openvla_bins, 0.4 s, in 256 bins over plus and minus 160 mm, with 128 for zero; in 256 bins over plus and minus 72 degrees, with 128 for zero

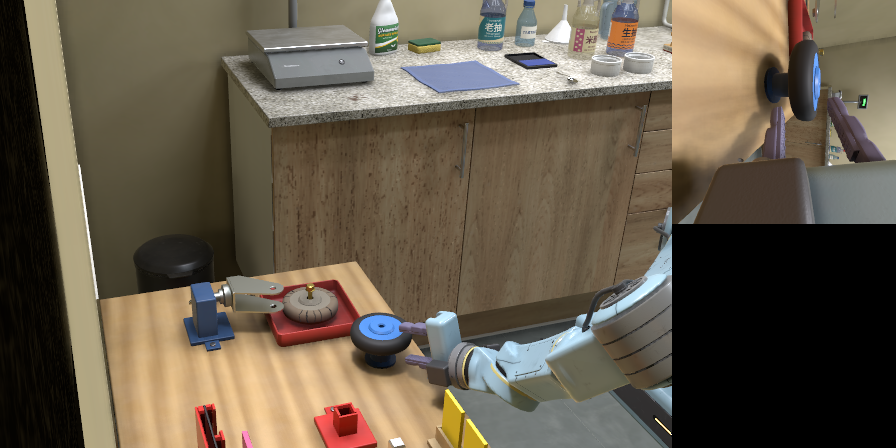R 122 209 1282, -71 -3 70, -20 -95 -24, 44. Base. Camera 795, 2 -89 -45

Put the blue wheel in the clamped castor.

121 123 133 128 128 128 155 128 128 128
